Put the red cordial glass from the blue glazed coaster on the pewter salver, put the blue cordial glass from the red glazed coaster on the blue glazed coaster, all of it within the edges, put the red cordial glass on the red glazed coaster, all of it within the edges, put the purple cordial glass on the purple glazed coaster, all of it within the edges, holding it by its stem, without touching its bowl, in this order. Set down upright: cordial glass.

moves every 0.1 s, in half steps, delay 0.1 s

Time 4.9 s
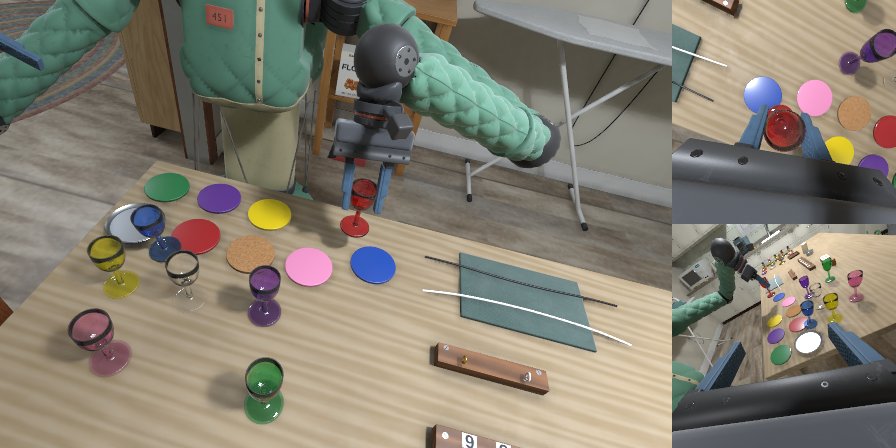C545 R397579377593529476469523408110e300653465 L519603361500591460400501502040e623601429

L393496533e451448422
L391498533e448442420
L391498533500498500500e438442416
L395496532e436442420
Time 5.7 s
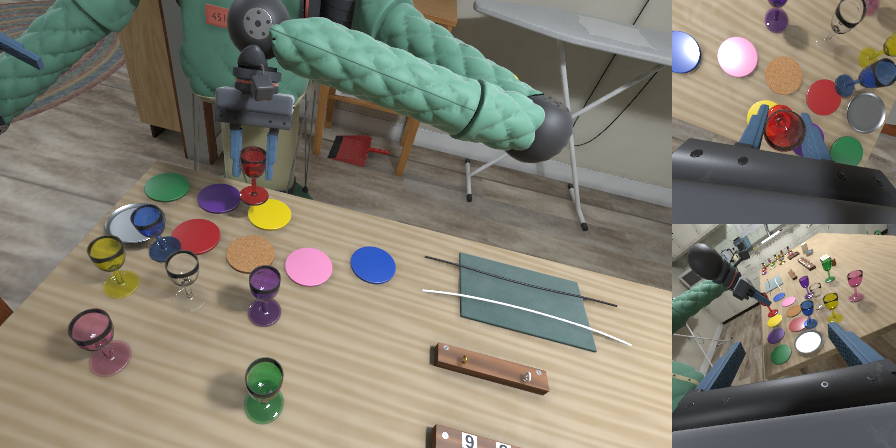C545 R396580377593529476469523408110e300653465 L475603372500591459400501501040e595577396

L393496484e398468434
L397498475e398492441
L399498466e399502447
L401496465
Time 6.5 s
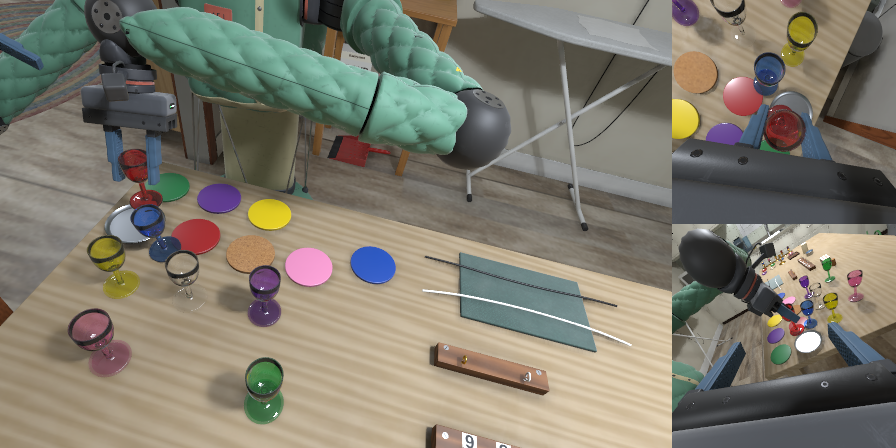C545 R396580377593529476469523408110e300653465 L437605363500592460400501501040e561572379

L492516498
L499504503
hold
hold
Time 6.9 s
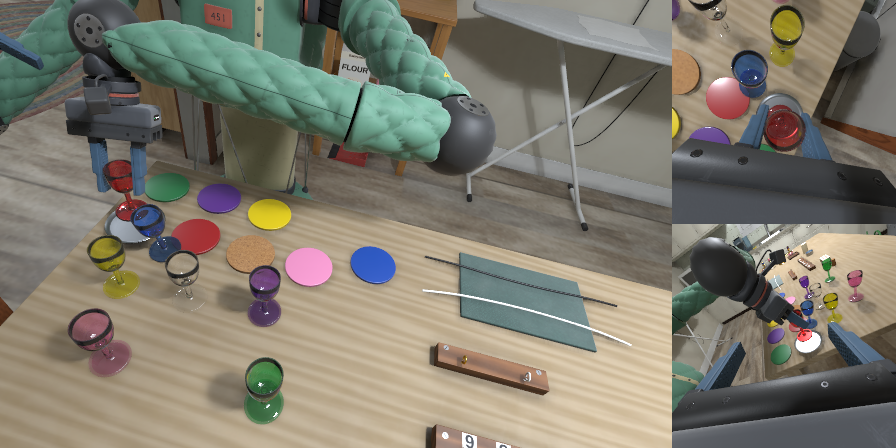C545 R396579377593529476469523408110e300653466 L433608361500591460400500500040e557574378

hold
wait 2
L506496501
hold
hold
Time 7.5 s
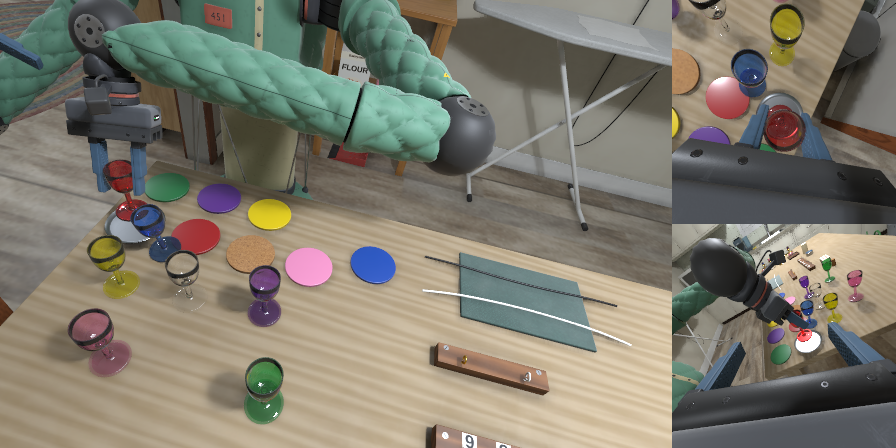C545 R396579377593529476469523408110e300653465 L433608361500591460400500500040e558574378

R501496502
hold
L501504502
L501518502
L501526502
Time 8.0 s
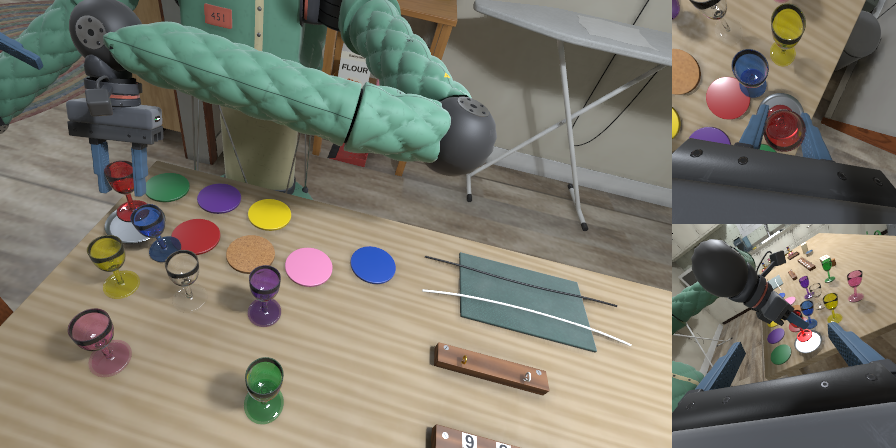C545 R396579377593529476469523408110e300652465 L433609361500591460400500500040e558574378

L501528502
L500520500
L501514502
L501508502500500500534
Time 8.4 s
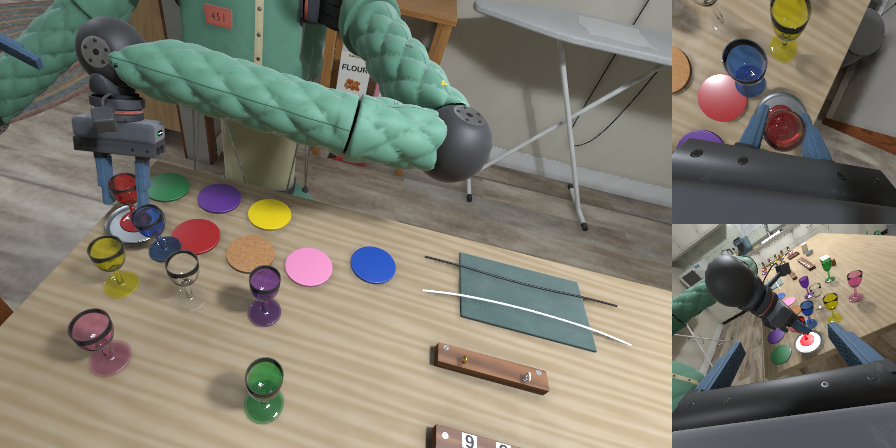C545 R396579377593529476469523408110e300652465 L433615361500592460400500500040e558578378

hold
hold
hold
hold
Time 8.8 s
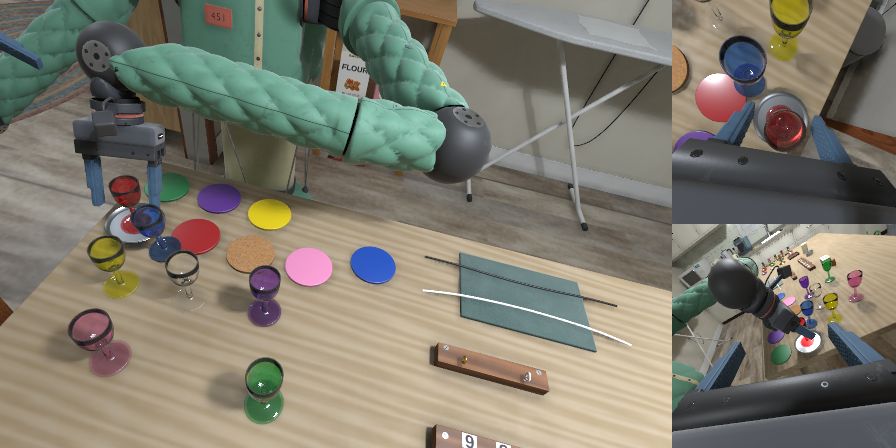C545 R396579377593529476469523408110e300652465 L433616361500592460400500500074e558579378

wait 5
L499496503
hold
hold
hold
L502478511
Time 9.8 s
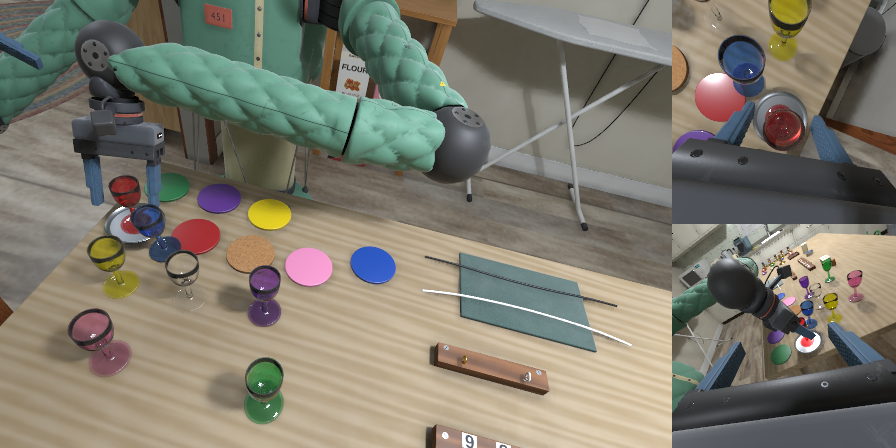C545 R396579377593529476469523408110e300653465 L433616361500592460400500500074e557579378

L503456520
L506432525502502499500e501436497
L514420519502502496500e506406501
L532426494507504493500e521422508
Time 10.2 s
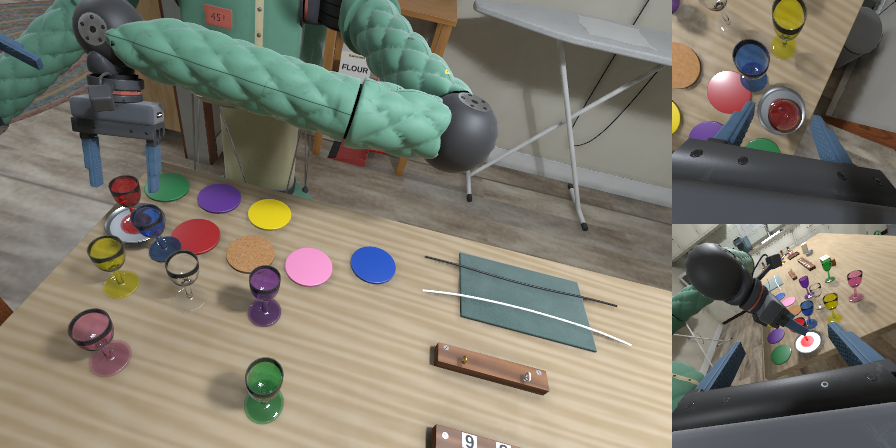C545 R396579377593529476469523408110e300653465 L434604365501592460400502501074e558566378

L545448467511506491500
L553474448511506488500
L547492450508506490500
L532504464507504493500
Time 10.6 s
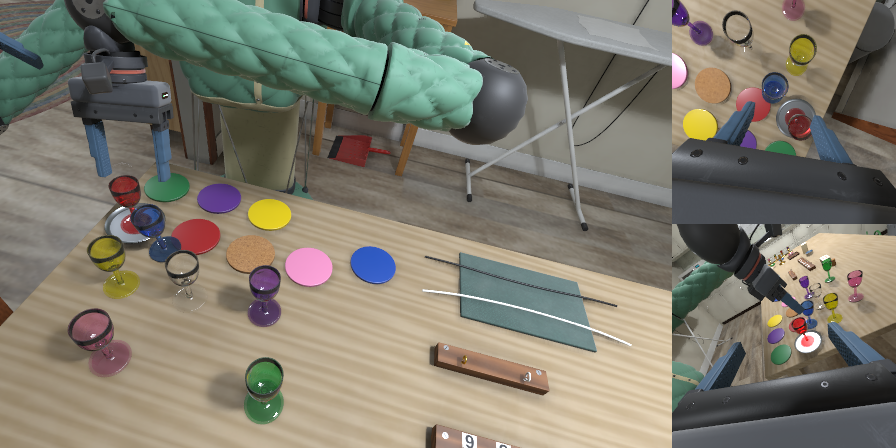C545 R396579377593529476469523408110e300653465 L443598356506594467401509506074e564560380

L522510475504502495500
L510508489
L505502497
L502498503500500500500
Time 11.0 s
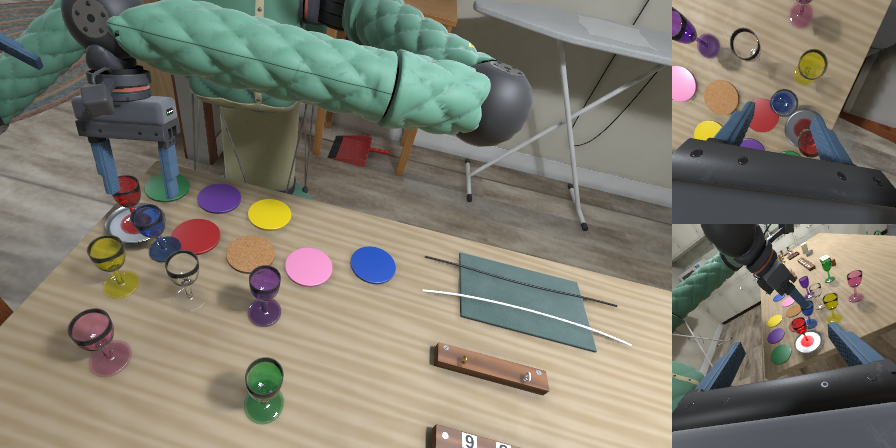C545 R396579377593529476469523408110e300653465 L445600352508595469401511507074e566561381

hold
L503500501
L502512496
L504528491
L506544487
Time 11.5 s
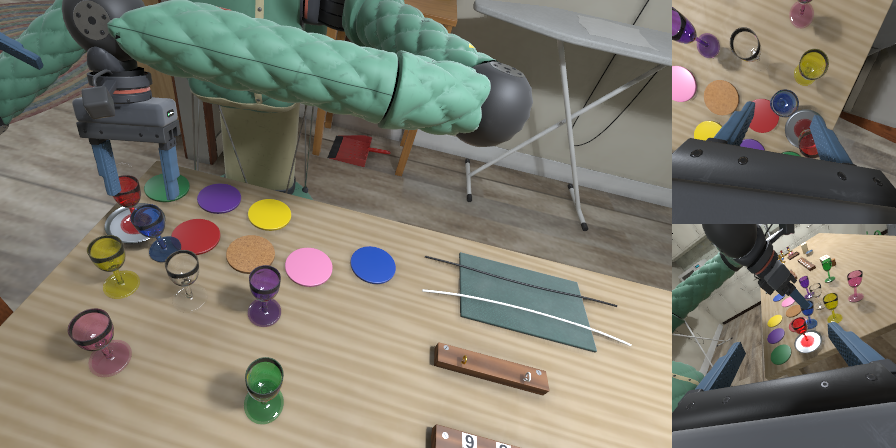C545 R396579377593529476469523408110e300653465 L446601352508595469401511507074e566562381

L507550484
L506546487
L504538488
L505528492
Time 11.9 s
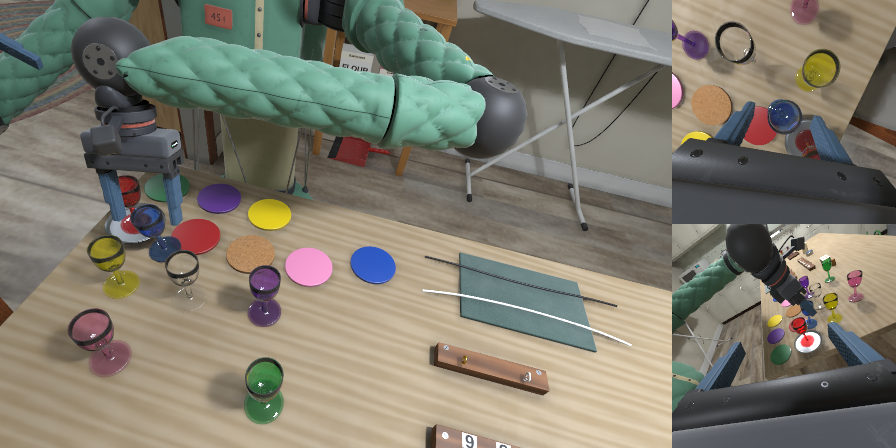C545 R396579377593529476469523408110e300653465 L446611349508595469401511507074e567567381

L503520493500500500460
L503510498
L502504499
hold
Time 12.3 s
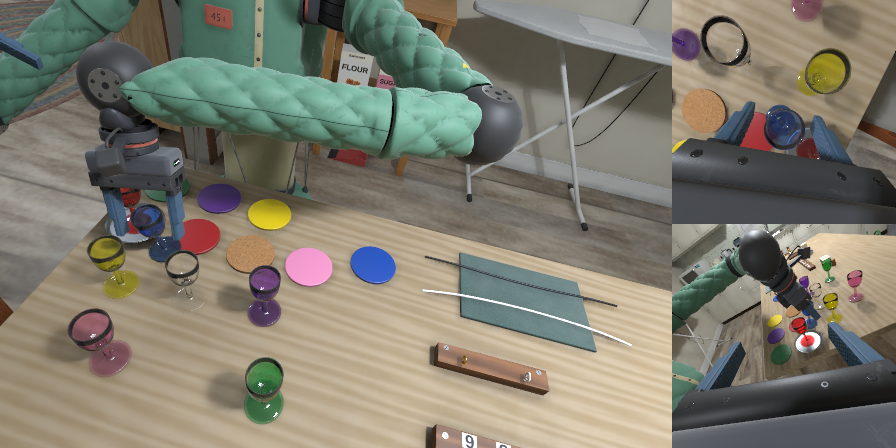C545 R396579377593529476469523408110e300653465 L447616347508595469401511507064e567570381

hold
hold
hold
hold
L504472502
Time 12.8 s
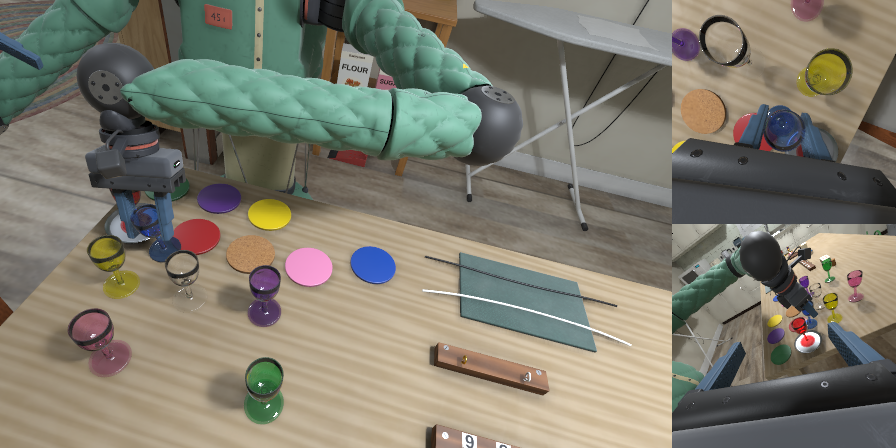C545 R396579377593529476469523408110e300653465 L447616347508595469401511507041e567570381

L511446503
L540434503498498501500e532470513
Re505504497 L572444507497496502500e562474527
L599462507497494502500
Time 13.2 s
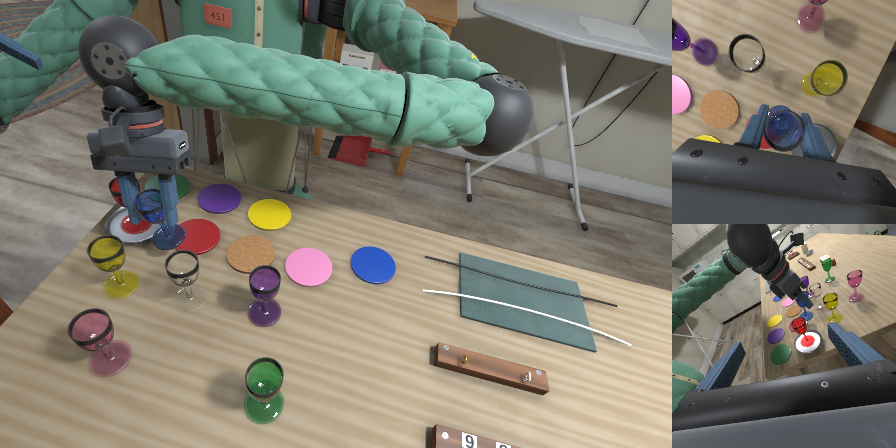C545 R396579377593529476469523408110e300652466 L454605347508594468401510506041e574564384

L609484508498494504500
L612492506498494504500
L613496507495494503500
L611496509495494503500e593508567
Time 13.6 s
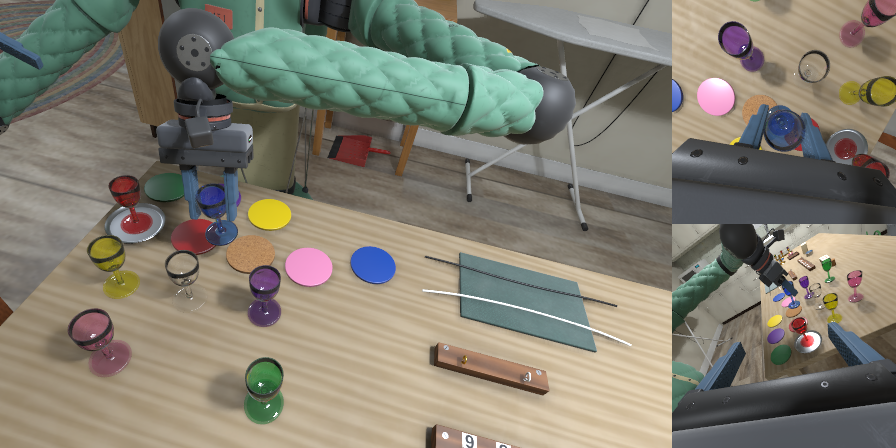C545 R396579377593529476469523408110e300653465 L476603348507594466400508501041e594566395

L611496509495494503500e592504572
L612496506498492504500
L612498506498492504500
L613498507495494503500
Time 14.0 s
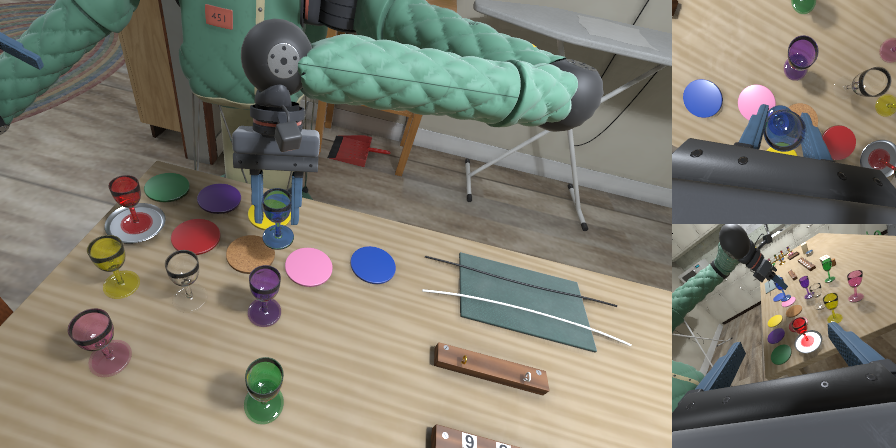C545 R396579377593529476469523408110e300653465 L499603349506593464400505496041e614567411

L610498507495494503500
L610498507497494502500e570508586
L610498507498494504500e565504589
L599502507497494502500e555502581
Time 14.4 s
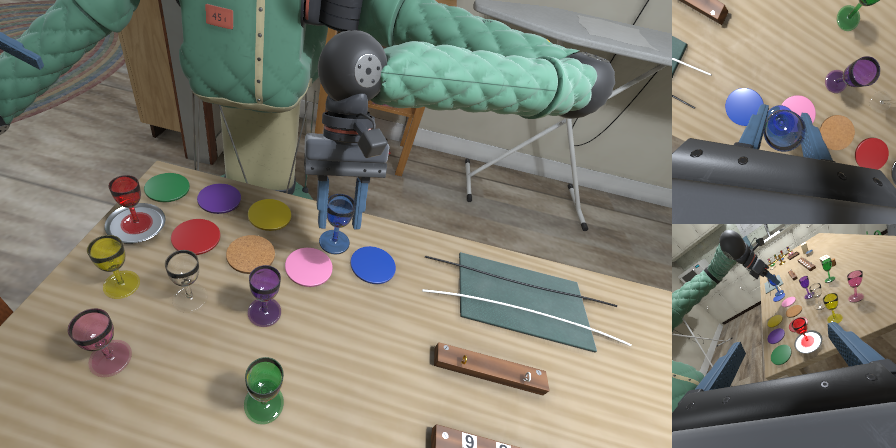C545 R397579377593529476469523408110e300653465 L522603350505592461400502492041e629568430

L581508506497494502500
L559514504497496502500
L537520503498496501500
L515514502498498501500
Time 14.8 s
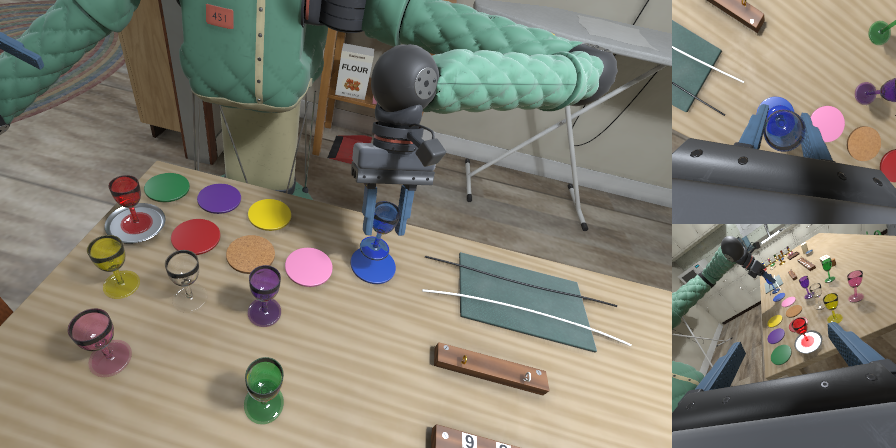C545 R397579377593529476469523408110e300653465 L535606350505591460401500489041e636569441

hold
hold
hold
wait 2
L497498502
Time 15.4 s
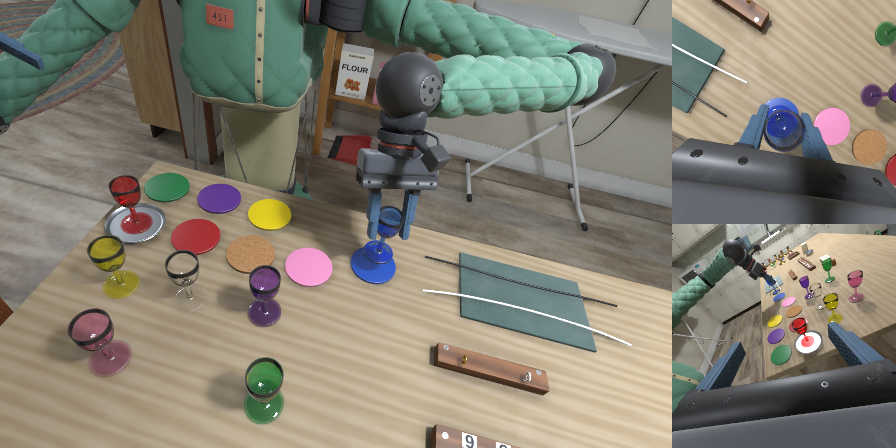C545 R397579377593529476469523408110e300653465 L536607350505591459401500489041e637570443

hold
L497496502
hold
hold
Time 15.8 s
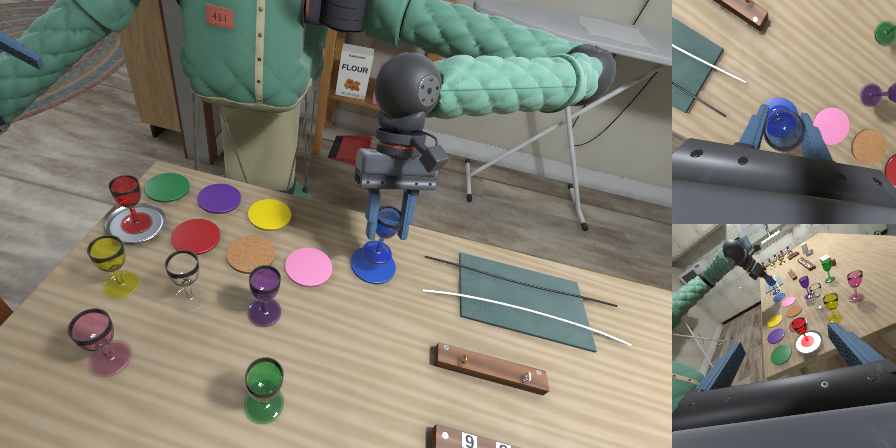C545 R397579377593529476469523408110e300653465 L535607350505591459401500489041e637570442

L499512503
L500524500
L500530500
L500524500
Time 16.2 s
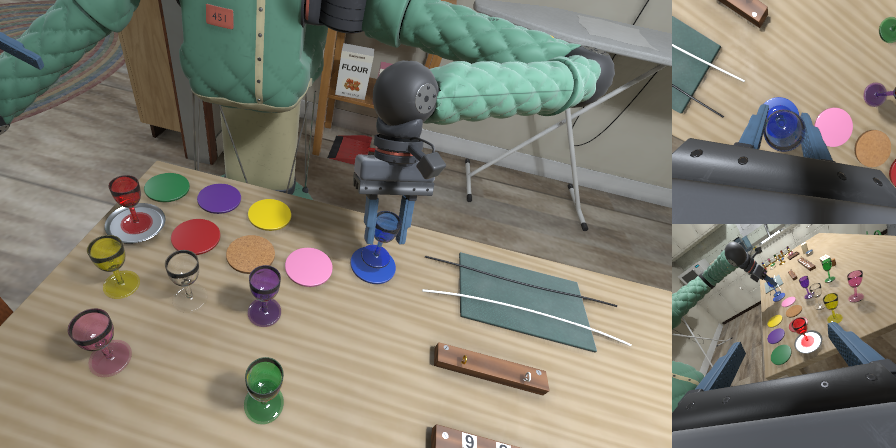C545 R397579377593529476469523408110e300653465 L535611350505591459401500489041e637571443

L499518503
L499512503500500500534
hold
hold
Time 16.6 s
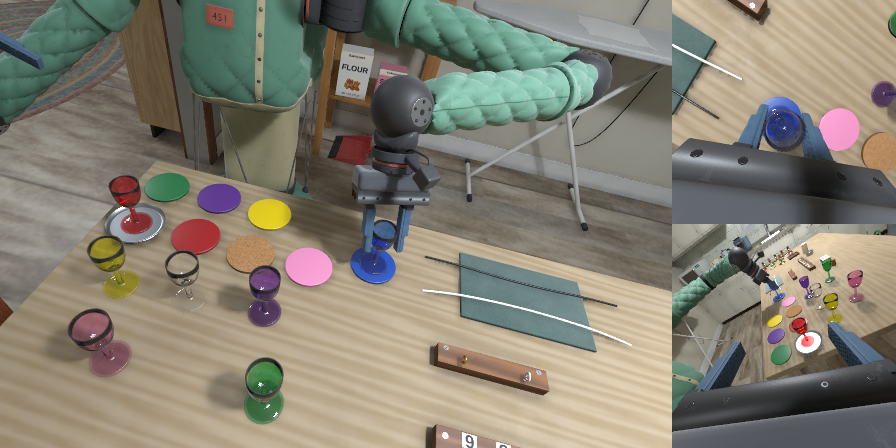C545 R397579377593529476469523408110e300653465 L535615350505591459401500489053e637573443

hold
hold
hold
L498474513
L493448526
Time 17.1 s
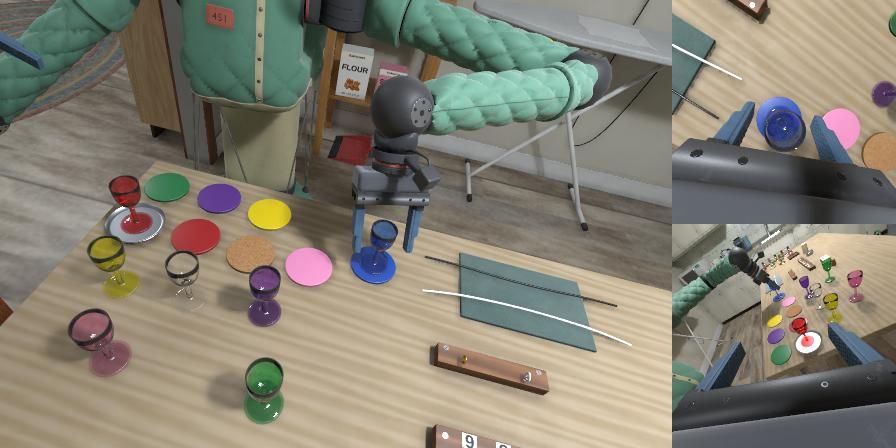C545 R397579377593529476469523408110e300653465 L535614350505591459401500489075e637572443

L474426535500502500500
Re502500496 L453424538500504500500e484472470
L424438533500510500500
L403460525500516500500
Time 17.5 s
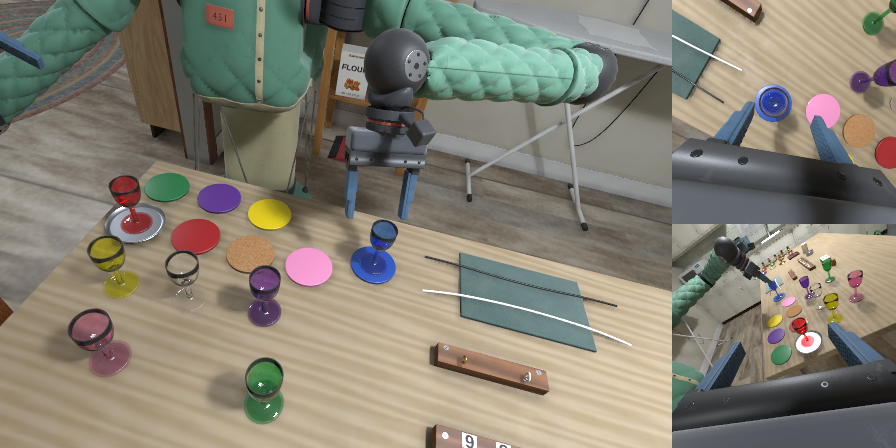C545 R397579377593529476469523408110e300653465 L529601357504591459400500491075e636569441

L387480519500520500500
L386492514500522500500e442496414
L384496513500522500500e432494410
L384496513500522500500e429492412
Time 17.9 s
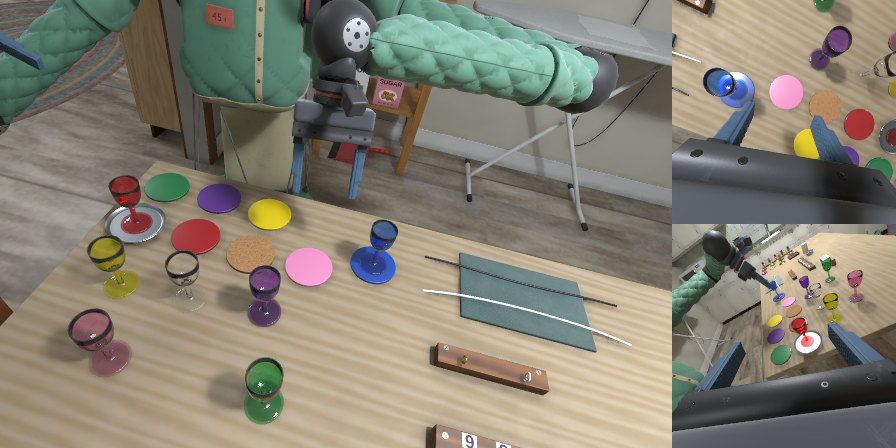C545 R397579377593529476469523408110e300653465 L503598361498591459400500507075e623565422

L385496512500522500500
L385496512500522500500
L387496511501522502500
L385496512501522502500e415500423
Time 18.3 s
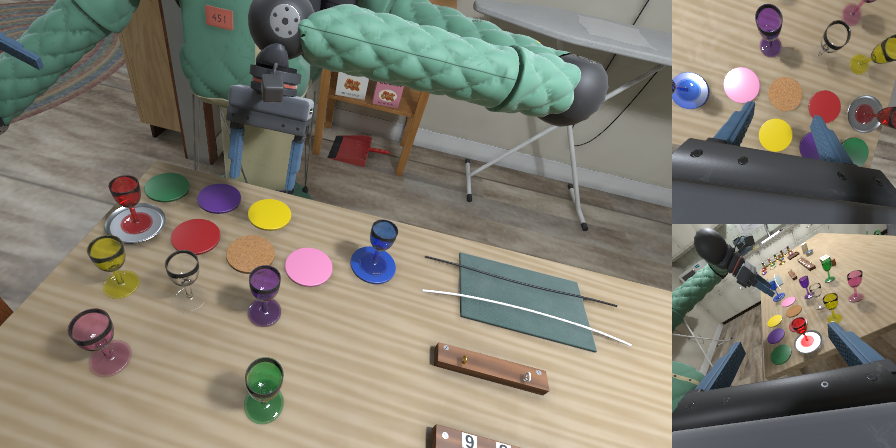C545 R396579377593529476469523408110e300653465 L483597363493591460402501520075e611565409

L388496513498522501500e415494431
L385496515498524501500
L389498515500522500500
L390496512501522502500
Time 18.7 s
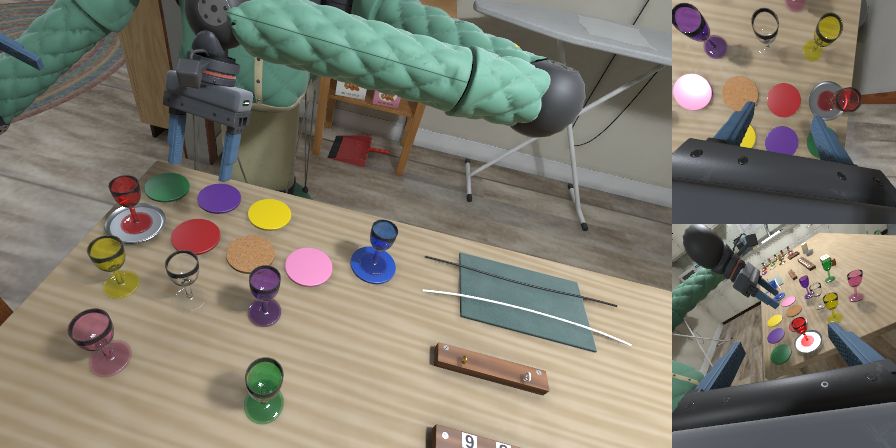C545 R396579377593529476469523408110e300653465 L456597366485591462407501537075e588563392

L399500511499520503500
L414504509498518501500e426504461
L437506504500514500500
L458510500500510500500
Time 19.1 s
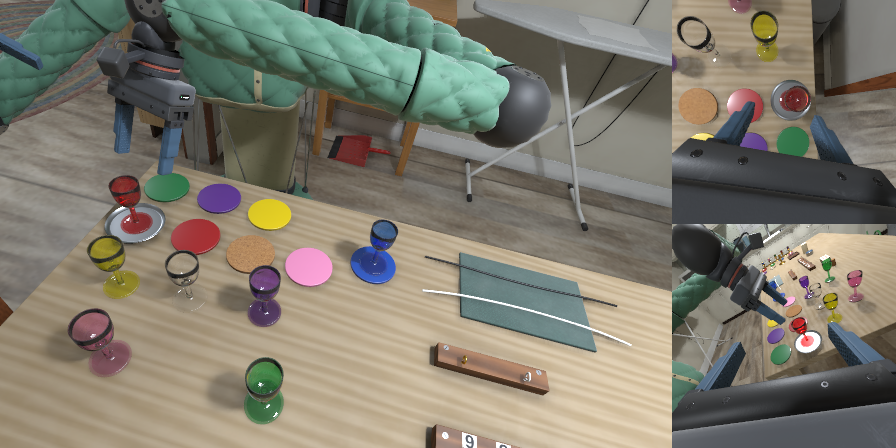C545 R396579377593529476469523408110e300653465 L437598368481591464413501549075e573563383

L481508500
hold
hold
hold
L501498502
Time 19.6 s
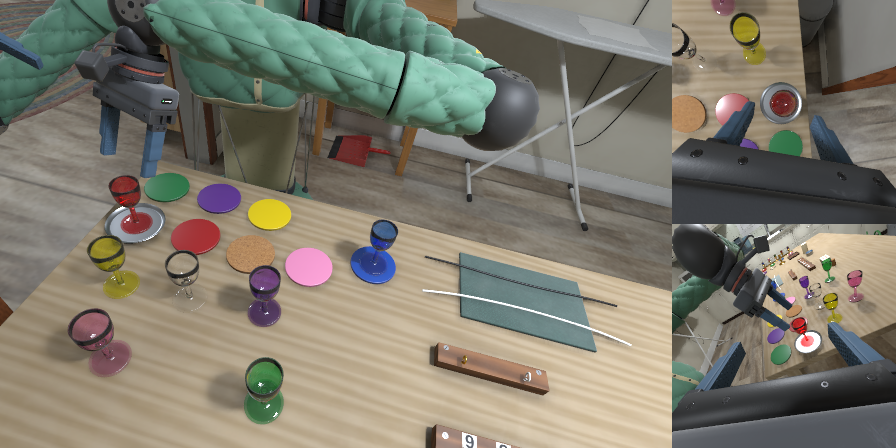C545 R396579377593529476469523408110e300653465 L435600367480591465414500551075e570564382

hold
L504498502
hold
L504498502
hold
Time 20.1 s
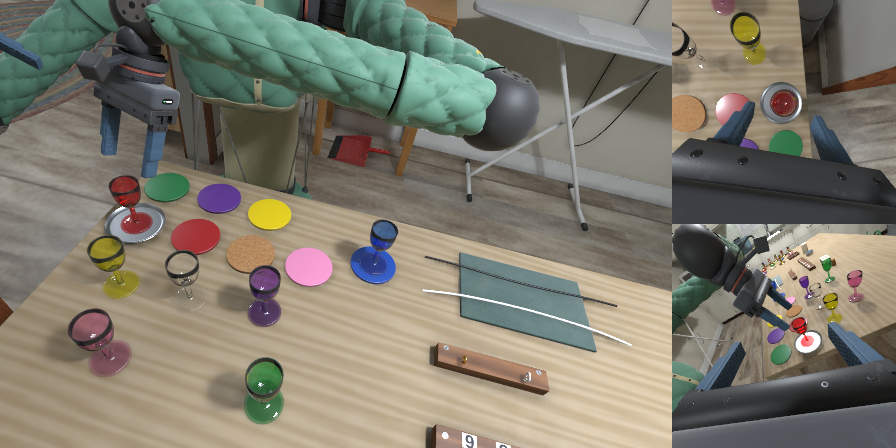C545 R396579377593529476469523408110e300653465 L435600367480591465414500551075e571564382

hold
L500512496
L495528489
L492542484
L492546484
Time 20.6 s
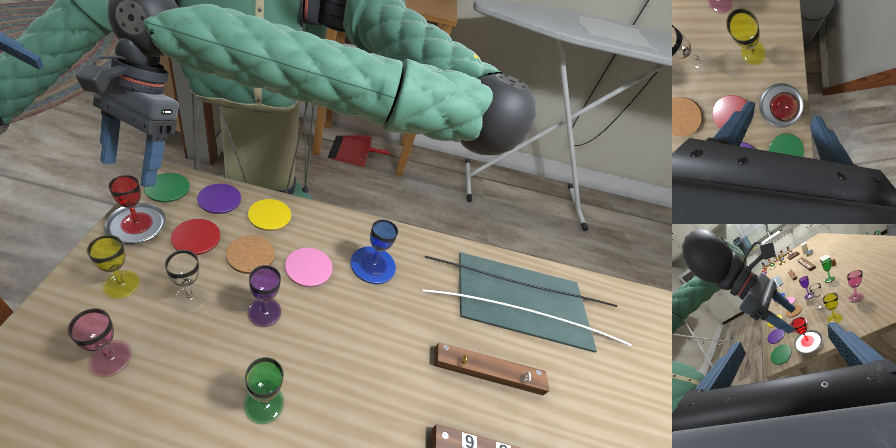C545 R396579377593529476469523408110e300653465 L434605365480591465414500551075e570568382

L493546485
L494536487
L495526489
L497518492498500501460
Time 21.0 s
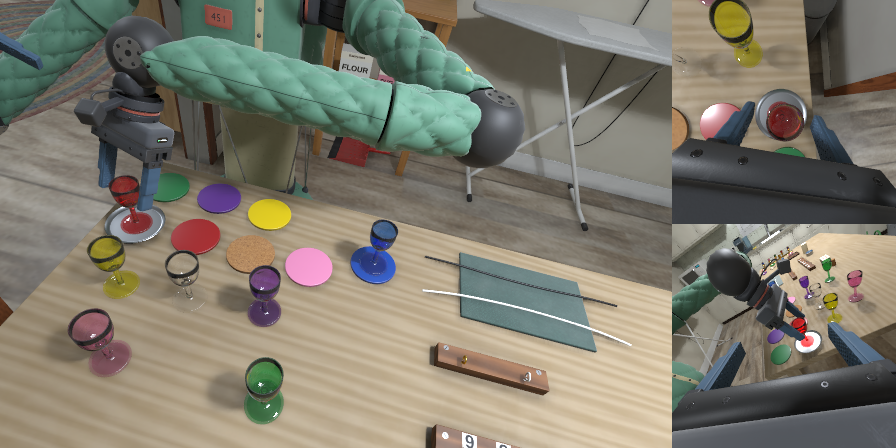C545 R396579377593529476469523408110e300653465 L432613362480591465414500551075e569572382

L501510497
L500504500
hold
hold
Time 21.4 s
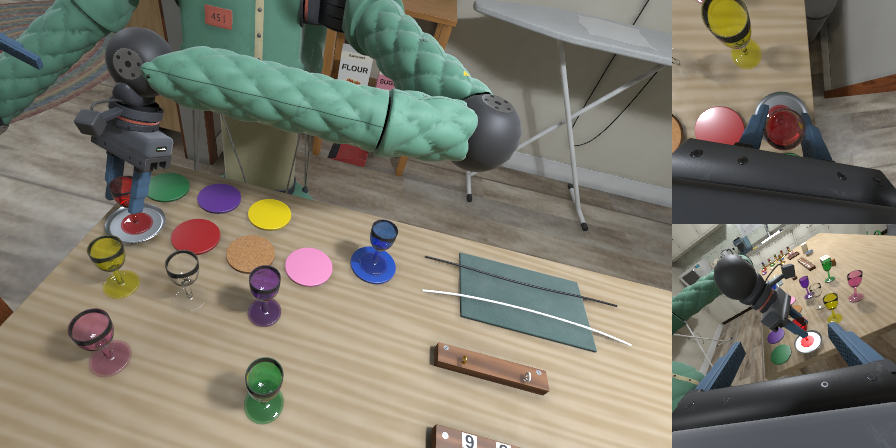C545 R396579377593529476469523408110e300653465 L432615361480591464414501551040e568574381

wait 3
L504476502
L508454502e503478501
L529436498500494500500e520466506
L555438494500490500500e539470518
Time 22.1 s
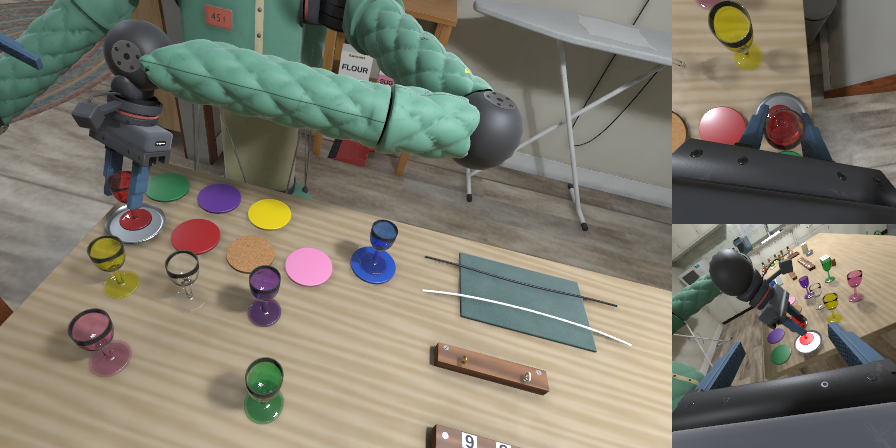C545 R396579377593529476469523408110e300652466 L433610361480591464414500550040e570569382

L579458491500488500500e563486529
L591480488500486500500e570494537
Re504506495 L588500490500488500500
L573510492500490500500
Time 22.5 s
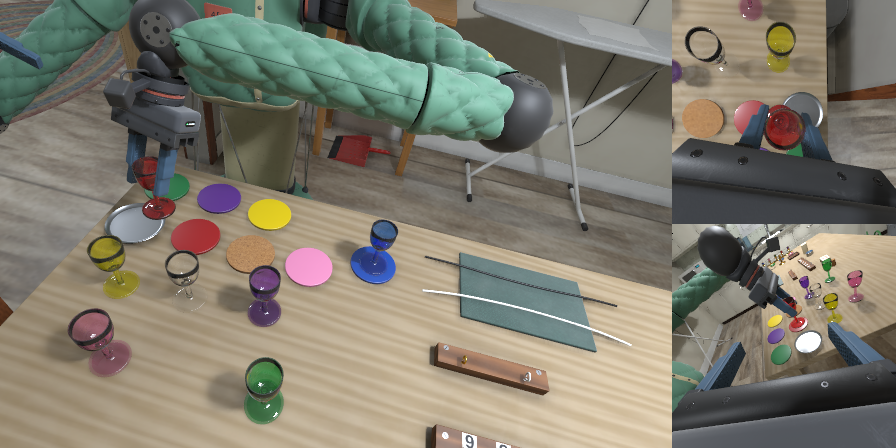C545 R396580377593529476469523408110e300653465 L449603359483591462409500542040e585567389

L548514494499492498500
L528524499501494497500
L512514500
R501498502 L506504501500498500500
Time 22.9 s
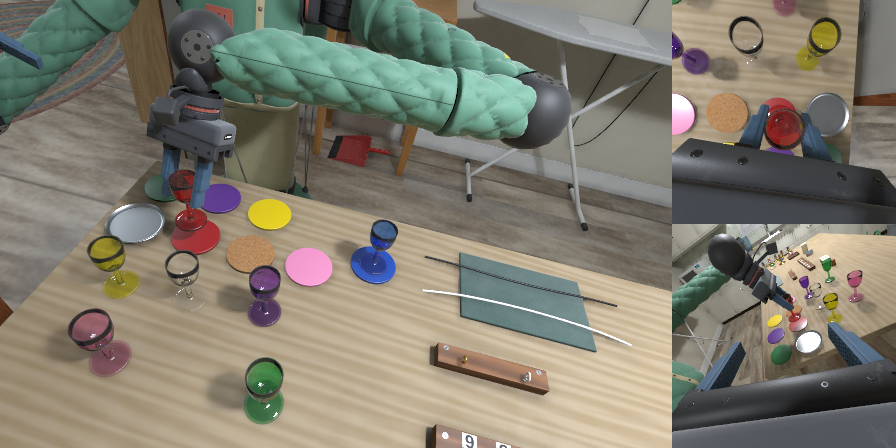C545 R396579377593529476469523408110e300653466 L457607357485591462408501538040e589568392

hold
hold
hold
hold
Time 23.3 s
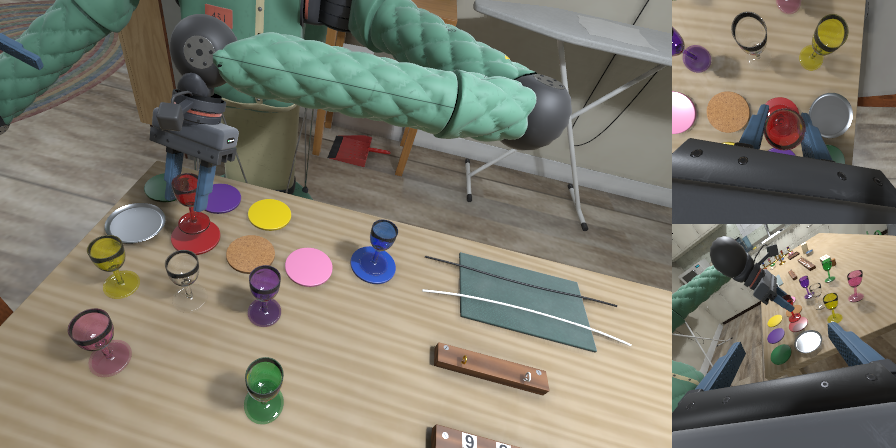C545 R396579377593529476469523408110e300653465 L457608357486591462407501537040e590568392

R501496502
hold
hold
L501496502
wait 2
L502510503
L502524503
L502530503
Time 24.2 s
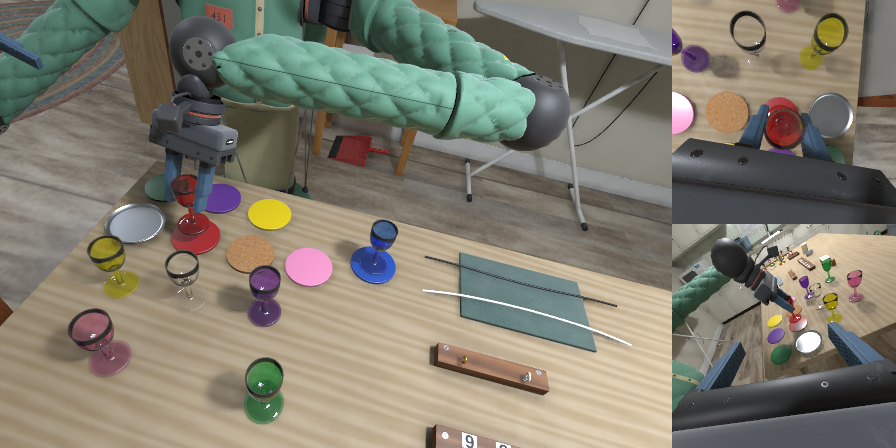C545 R396579377593529476469523408110e300653465 L457610357486591462407501537040e590570392

L501524502
L501520502
L501512502500500500534
L501506502
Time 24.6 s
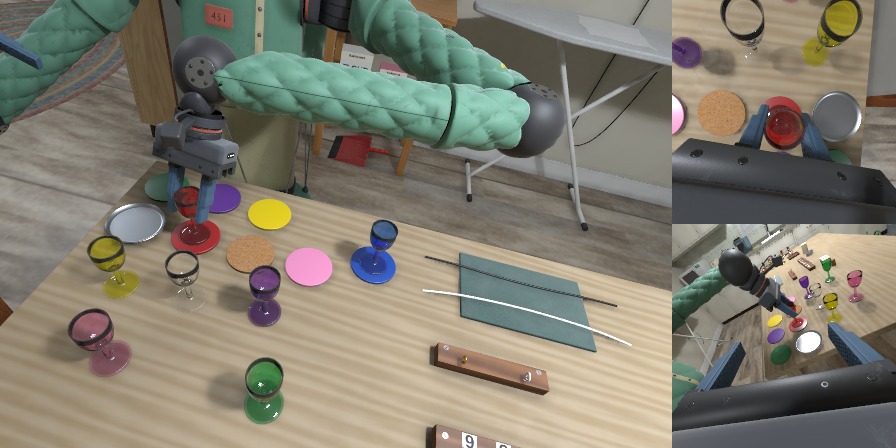C545 R396579377593529476469523408110e300653465 L457615357486591462407501537040e590573392

hold
hold
hold
hold
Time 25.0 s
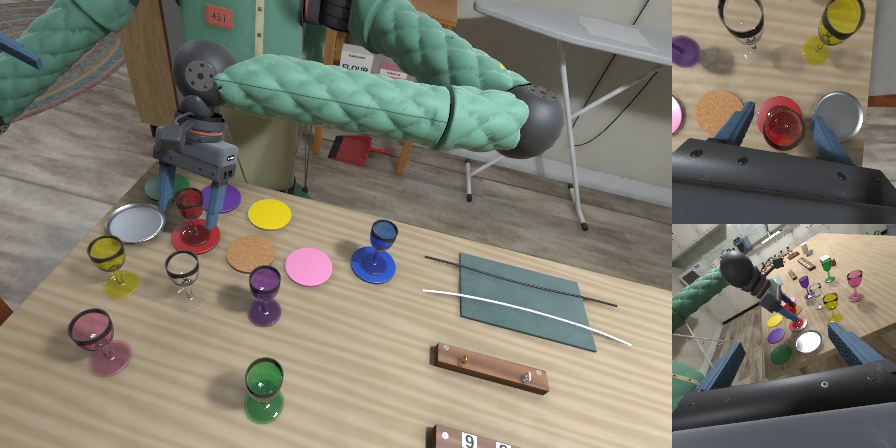C545 R396579377593529476469523408110e300653465 L457615357486591462407501537074e590573392

hold
hold
hold
L504496502
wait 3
L507472512
L515446521498500501500
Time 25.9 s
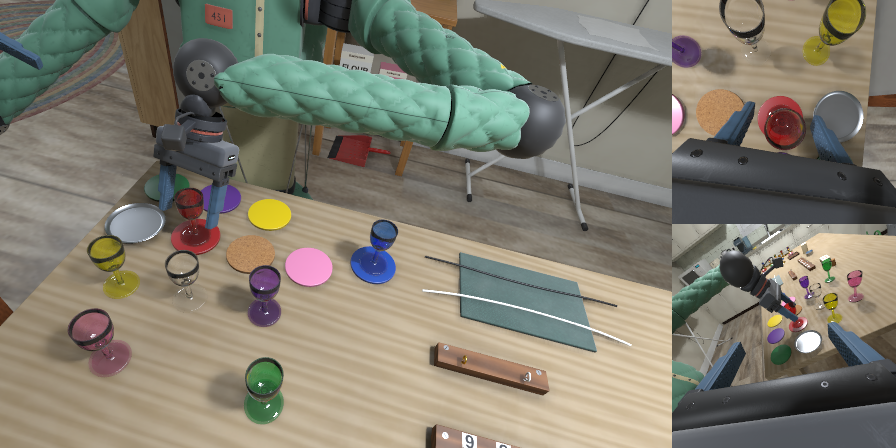C545 R396579377593529476469523408110e300653465 L458615357486591462407501537074e590572393

L537426522493500504500
L562426509489498505500
L588446486479498508500
L600474464469496510474e597512581
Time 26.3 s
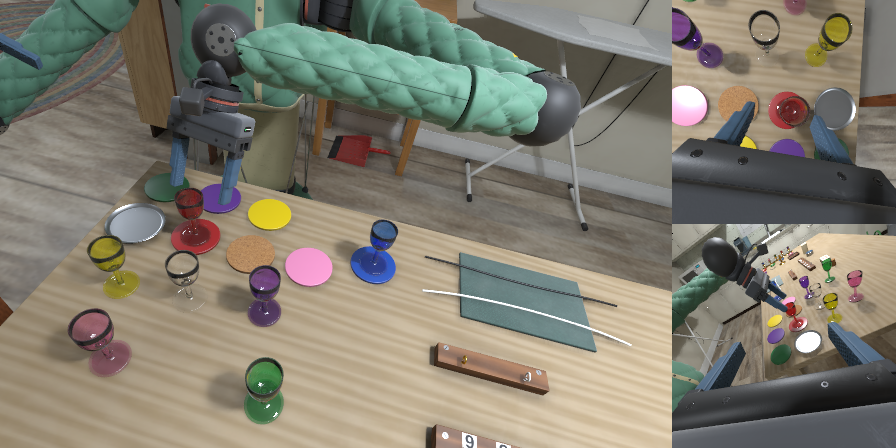C545 R396579377593529476469523408110e300653465 L467601360484588456407501537074e602567401

Re502502496 L605498449465496512500e600526593
R503498501e502502496 L603506446464496513500e593534597
L601524447464496513500e586548600
L588540452464496513500e571552592
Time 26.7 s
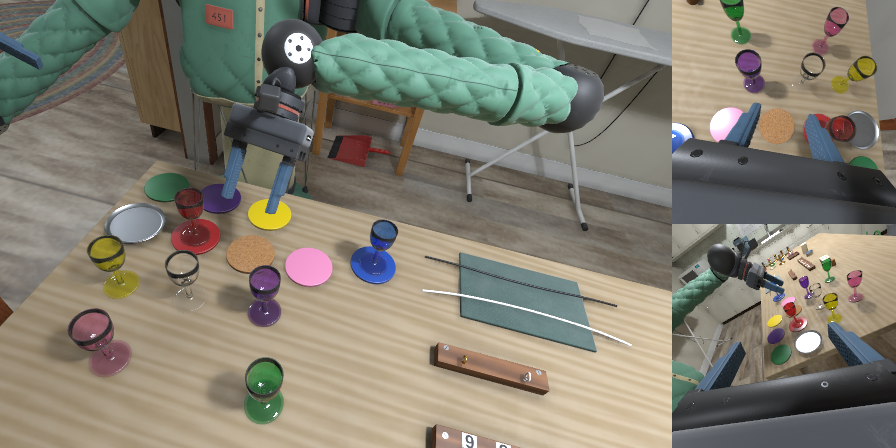C545 R396579377593529476469523408110e300653466 L485600350478576438406501534049e618571416

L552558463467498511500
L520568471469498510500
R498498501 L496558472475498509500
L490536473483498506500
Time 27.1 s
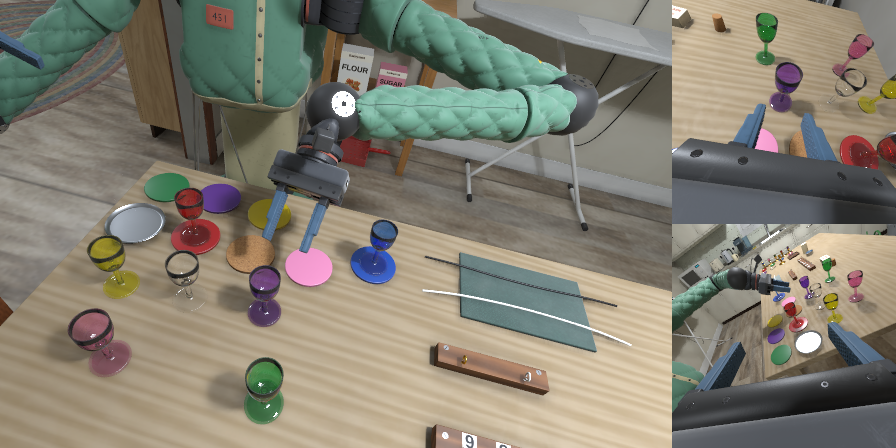C545 R397579377593529476469523408110e300653465 L497613341474555421405501532048e628585430

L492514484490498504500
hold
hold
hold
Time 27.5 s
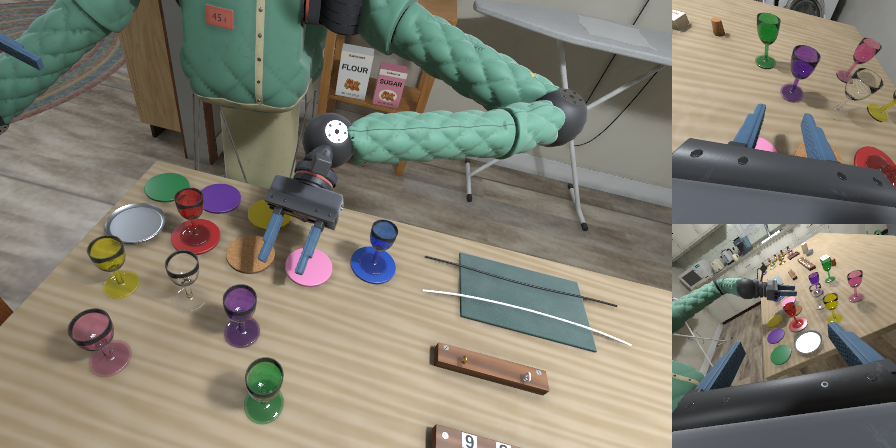C545 R397579377593529476469523408110e300653465 L496616338473550417405500531048e627588430

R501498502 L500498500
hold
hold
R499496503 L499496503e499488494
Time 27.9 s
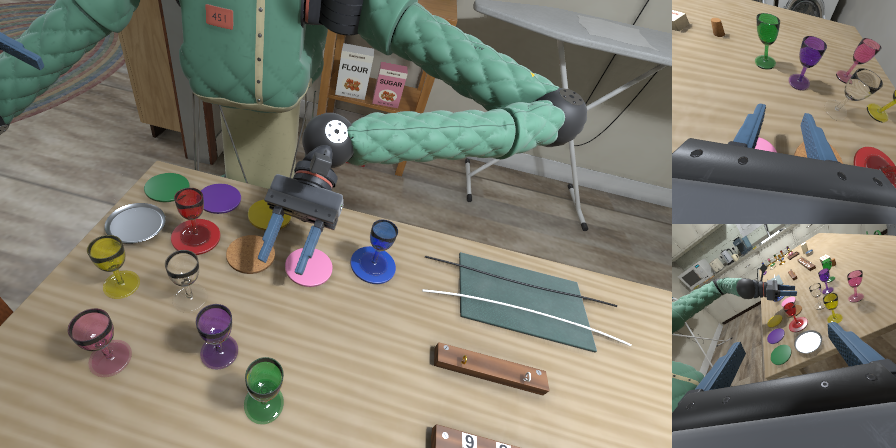C545 R397579377593529476469523408110e300653465 L496616338473550418405500531048e627588430

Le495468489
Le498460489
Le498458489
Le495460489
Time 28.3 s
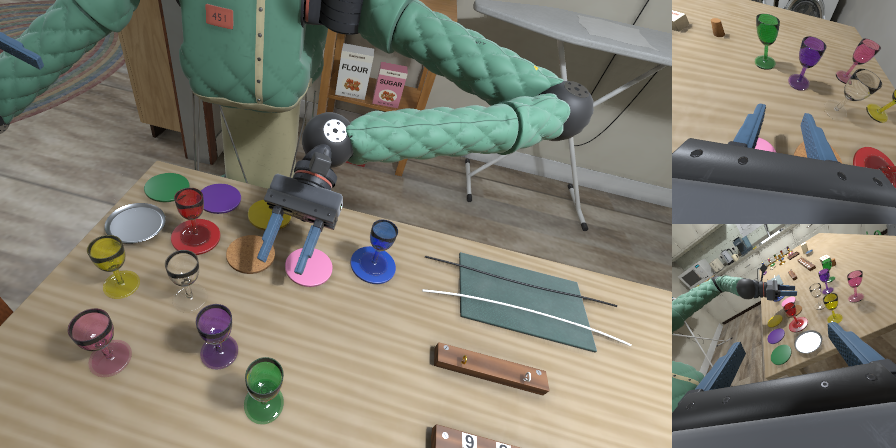C545 R396579377593529476469523408110e300653465 L495616338473550417405500531048e627580428

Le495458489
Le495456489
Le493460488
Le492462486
